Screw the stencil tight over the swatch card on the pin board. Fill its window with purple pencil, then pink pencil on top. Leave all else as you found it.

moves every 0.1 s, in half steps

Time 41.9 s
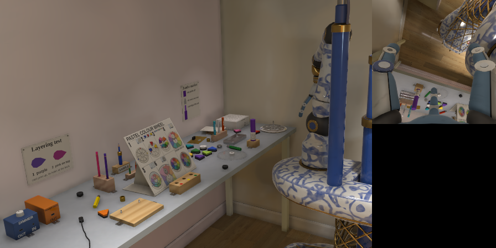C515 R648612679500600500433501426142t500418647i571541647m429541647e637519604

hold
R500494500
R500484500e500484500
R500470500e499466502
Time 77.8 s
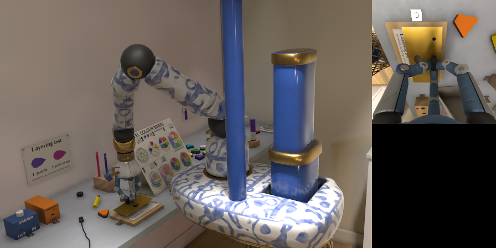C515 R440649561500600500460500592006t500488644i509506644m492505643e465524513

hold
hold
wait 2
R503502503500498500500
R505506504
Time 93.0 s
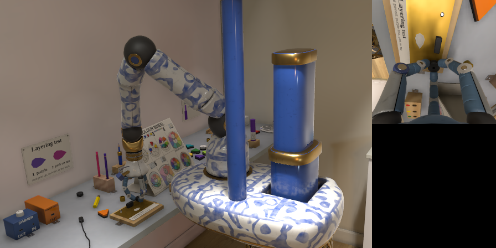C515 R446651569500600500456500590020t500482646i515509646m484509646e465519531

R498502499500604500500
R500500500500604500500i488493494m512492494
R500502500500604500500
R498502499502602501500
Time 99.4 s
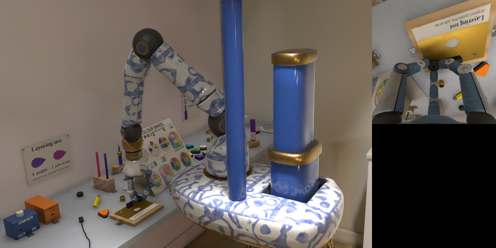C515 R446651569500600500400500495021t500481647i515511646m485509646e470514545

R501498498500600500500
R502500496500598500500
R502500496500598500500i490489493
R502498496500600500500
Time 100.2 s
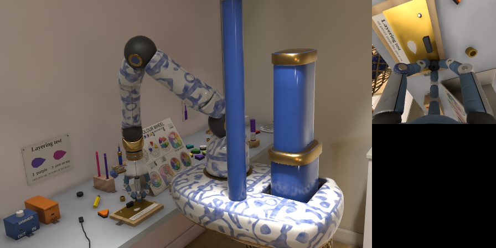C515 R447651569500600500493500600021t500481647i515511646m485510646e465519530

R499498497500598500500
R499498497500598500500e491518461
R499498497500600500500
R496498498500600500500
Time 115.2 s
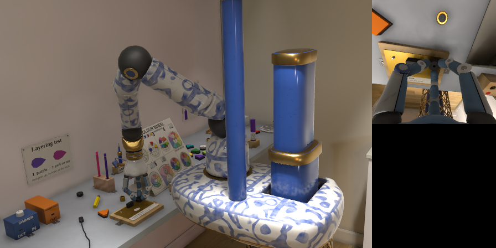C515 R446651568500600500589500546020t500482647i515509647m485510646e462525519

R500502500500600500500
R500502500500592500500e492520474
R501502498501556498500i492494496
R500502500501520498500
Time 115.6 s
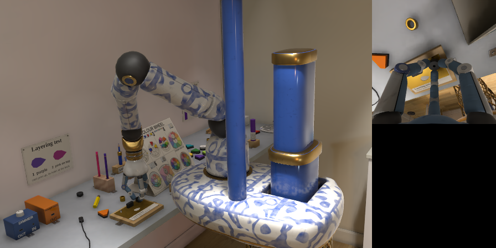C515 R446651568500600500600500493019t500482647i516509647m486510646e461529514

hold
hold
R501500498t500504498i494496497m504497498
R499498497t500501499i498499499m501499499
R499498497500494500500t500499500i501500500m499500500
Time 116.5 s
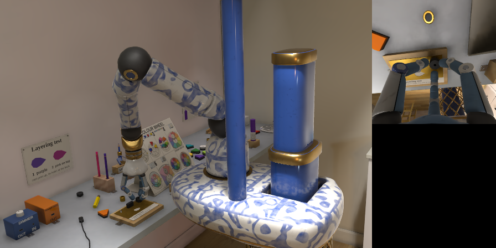C515 R446650568500600500592500538025t500479647i518511646m483511646e462526517

R502500501500398500500t500497500i502501500
R502500501500398500500m498500501
R500500500500396500500e509482530
R500500500498396499500t500501500
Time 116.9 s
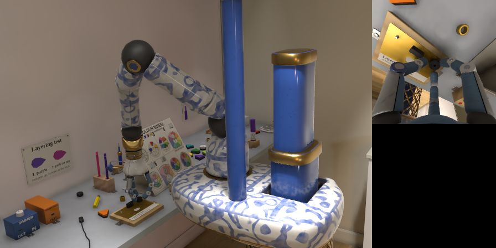C515 R446650568500600500537500593029t500477647i519511646m481511646e464521523

R500498500498398499500t500501500
R502498501500398500500
R502500501500398500500e509484530
R500500500500398500500
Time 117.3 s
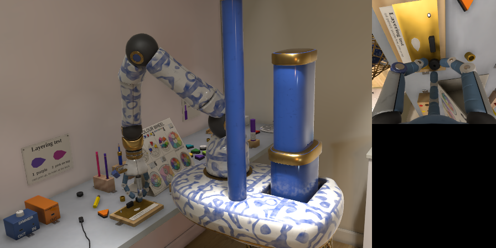C515 R446650568500600500460500592028t500478647i519511646m481511647e467517531

R500500500498398499500
R500500500498398499500
R500500500500398500500
R500500500500398500500
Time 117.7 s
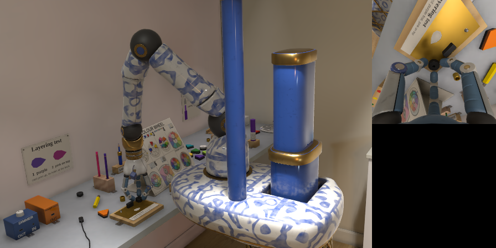C515 R446650568500600500407500536028t500478647i519511646m481511647e469514539

R500498500500398500500
R500498500500398500500e510494526
R500500500498398499500
R500500500498398499500
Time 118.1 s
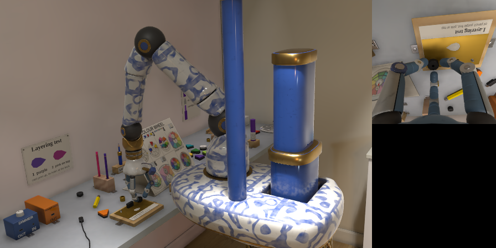C515 R446650568500600500409500459028t500478647i519511646m481511647e471513546

R502500501500398500500
R502500501500398500500
R500500500500398500500
R500500500500400500500
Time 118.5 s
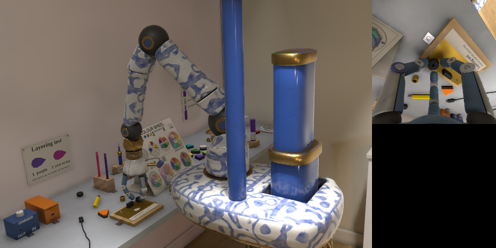C515 R446650568500600500466500406028t500478647i519511646m481511647e474512553

R500502500498398499500e505502522
R500504500498398499500
R501504498500398500500
R501502498500398500500
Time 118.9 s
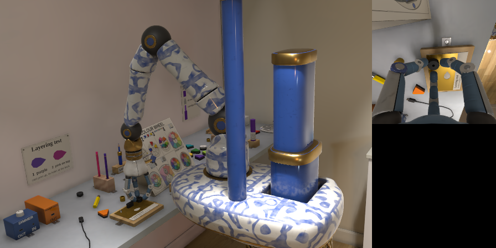C515 R446650568500600500543500410027t500478647i519511646m482510646e475512558

R500504500500406500500m498502501
R500504500500442500500
hold
hold
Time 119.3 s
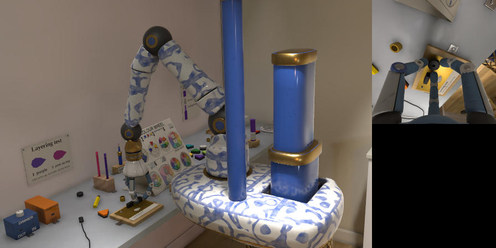C515 R446651568500600501572500431029t500478647i519511646m480512647e476513562

hold
R502498501500516500500t500503500i499499501m503498500
R502498501500536500500t500505500i497498501m505497500
R500500500500564500500t500503500
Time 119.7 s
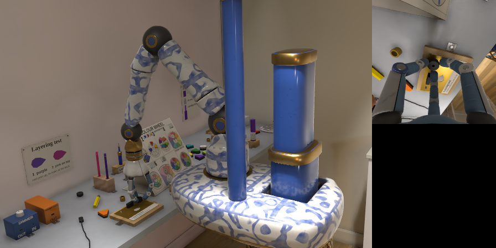C515 R446651568500600500557500418025t500479647i518511647m484510647e476513561

R500500500500588500500t500500499i495497500m505497500
R500500500500600500500i495497499m500499499
R500500500500602500500t500506498i496497498m504497498e487500470
R500500500500600500500t500510497i492495496m509494495
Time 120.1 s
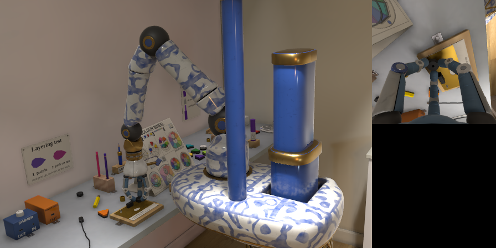C515 R446651568500600500485500401022t500479647i515509647m484509647e474513556

R500500500500600500500t500514495i487493493m515491492
R500500500500600500500i487493493
R500502500501600498500
R501502498501600498500t500506497i494496496m508494495
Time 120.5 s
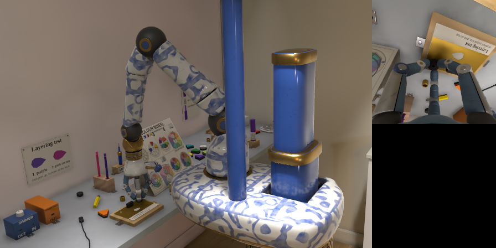C515 R446651569500600500420500441019t500482646i514509646m486509646e472513550

R501502498500600500500t500505498i495497497m507495496e487506466
R503502499500600500500
R503500499500600500500
R501500498500598500500
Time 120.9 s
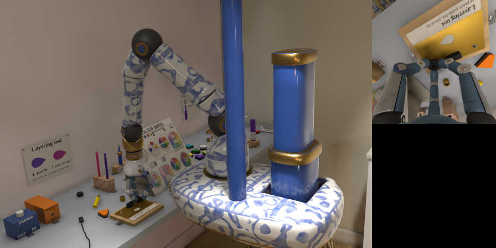C515 R446651569500600500401500514020t500481646i514509646m485510646e470514543

R501502498501600498500m508494496
R501502498501600498500
R501500498500598500500e490512463
R501500498500600500500m508493496
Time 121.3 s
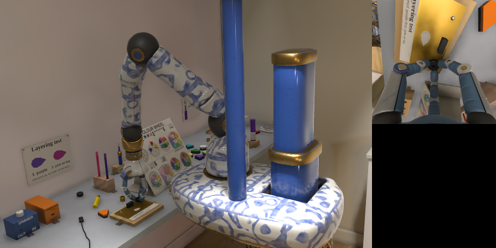C515 R446651569500600500439500579020t500482646i515510646m485510646e467517535

R501500498500600500500
R501502498500600500500
R501500498500600500500e488518462
R501500498500600500500
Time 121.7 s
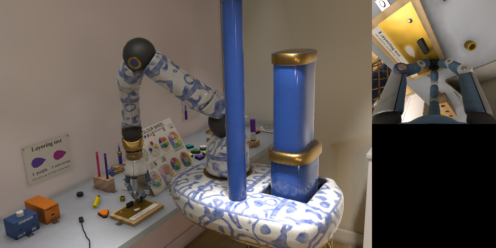C515 R446651569500600500512500599019t500482646i515509646m485510646e465520527

R499502497500600500500
R499502497500600500500
R499500497500600500500e491520465
R499500497500600500500
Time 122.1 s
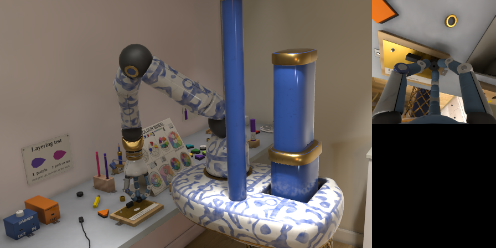C515 R446650569500600500578500562019t500483646i516508646m487511646e463524521

R499502497500600500500i493499498m507490496
R501502498500600500500t500502499m506489495
R499502497500594500500i493502498m505487495e492522473
R498504499501558498500m504489496
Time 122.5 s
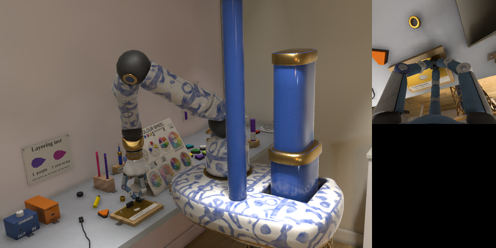C515 R447650568500600500600500496015t500485645i515506646m489511645e461528515

R498504499t500502499i494499497m503493498
R498504499500502500500i494499498
R500500500t500503499
Rt500503499i492498497m505492497
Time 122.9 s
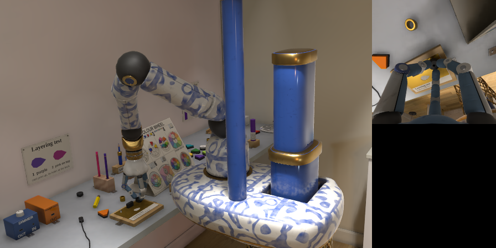C515 R447650569500600500600500492013t500487644i514506645m489511646e461529514

Rt500504499m506491496
Rt500504499i491497496m507491495
Rt500504498i490496495m508490494
Rt500503498m508491494
R500500500t500498500i496499498m502495497
R500498500498496499500t500492502i503504500m495499500
R500498500498492499500t500490503i506506501m491501501
R500500500500476500500t500491502i508506501m490502501
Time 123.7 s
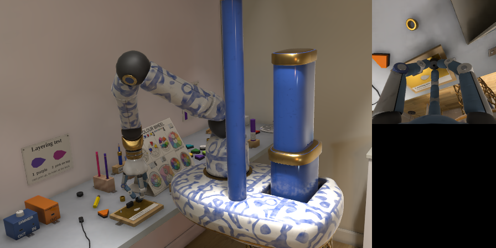C515 R446650569500600500600500495020t500481646i515509645m486510646e461528514

R500500500500442500500i505503501m493502501
R502500501501416498500m497501500
R502500501500408500500e504486519
R501500498498406499500
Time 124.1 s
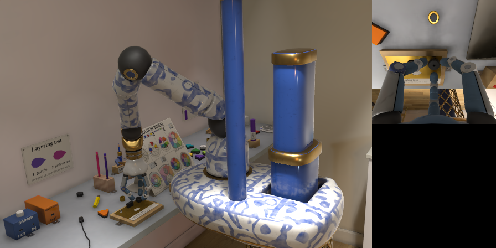C515 R447650569500600500587500549032t500476646i520512646m479512646e462525518

R500500500498406499500
R500500500500404500500
R500498500500404500500
R500498500498406499500
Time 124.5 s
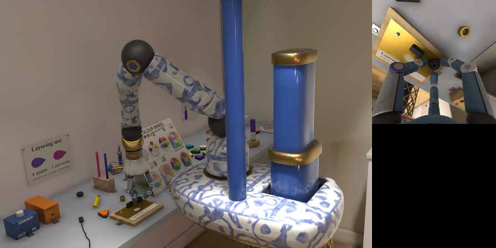C515 R446650568500600500532500595032t500476646i520512646m479512646e464521525

R500500500498406499500e508486527
R500500500500406500500
R501500498500406500500
R500500500498406499500
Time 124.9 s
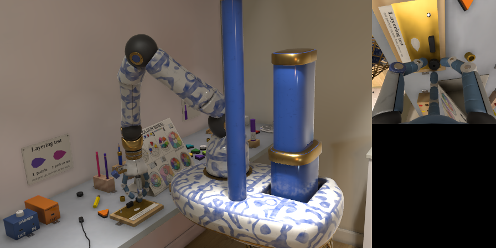C515 R446650568500600500461500592032t500476646i520512646m479512646e466517531

R502500501498406499500e508488532
R500502500500420500500
R500510500500458500500
R500516500
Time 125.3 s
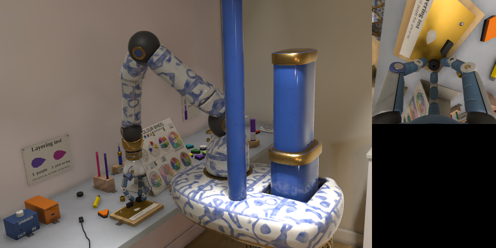C515 R446651569500600501418500558032t500476646i520512646m479512646e467516537

R500512500
R500504500
hold
hold
Rt500504500i497498500m503498500
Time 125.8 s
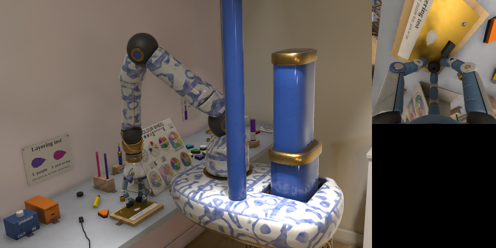C515 R446653569501600500419500558032t500476646i520512646m479512646e466517538

hold
R500500500500504500500t500505500i496498500m503498500
R500500500500508500500t500505500i496498500m504498500
R500500500500510500500t500502500i496498500m504498500
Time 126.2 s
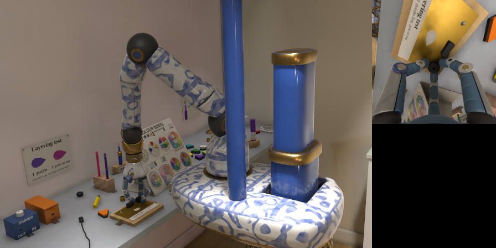C515 R446653568501600500420500560024t500481647i517510647m482511646e466517538

R500500500500514500500t500505498i494497497m506496497
R500500500500522500500t500515492i482490489m518489489
R500500500500528500500t500524486i471484479m528483479
R500500500500532500500t500526484i469483476m530481477
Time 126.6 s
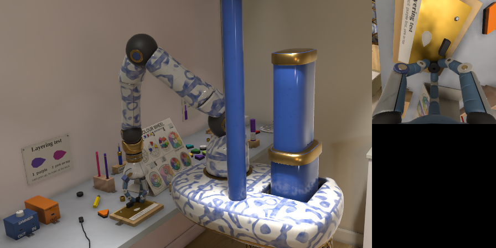C515 R446653569501600500431500572020t500483646i516508646m485510645e466518537

R500498500500534500500i469484477
R500498500500534500500t500524485m527480478
R500498500500532500500i467487477m526479479e497506483
R498498499502534501500m524478479
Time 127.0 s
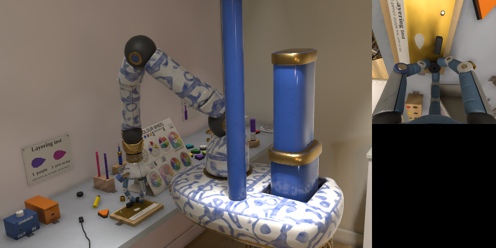C515 R447653569501600500451501587019t500483645i518506645m488512645e465519534

R498498499502534501500
R500498500500534500500
R498498499500534500500i465489477m524476479
R498498499500534500500
